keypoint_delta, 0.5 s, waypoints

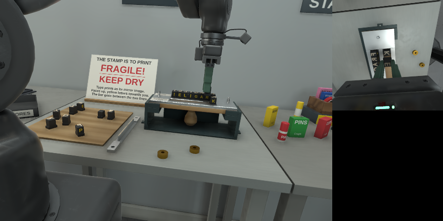R 129 115 607, 0 100 -1, -14 -1 -99, 18. Base. Camera 251, 2 31 95, 100 -6 0

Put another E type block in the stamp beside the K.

R500523500499501496501501508
